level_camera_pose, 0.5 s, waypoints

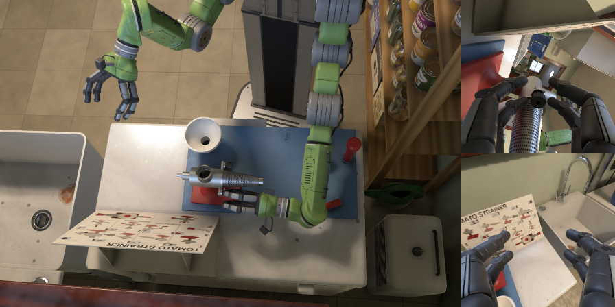R -430 1016 512, -45 58 -68, -84 0 55, 84, tips 18 -50 147, 18 50 147, -18 50 147, -18 -50 146. L -139 1297 325, -98 -4 19, -4 -92 -39, 31, tips 18 23 146, 18 -24 146, -18 -24 147, -18 24 146. Base. Camera 1424, -9 94 34, 99 10 0
R392754378455558432416500555084t500500500i500500500m500500500r500500500 L465824331402496519496408461031t500500500i500500500m500500500r500500500 B500500500

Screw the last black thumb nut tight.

R392754378455558432416500555085t500499500 L465824331402497518496408461017t500494500i500509500m500505500r500491500
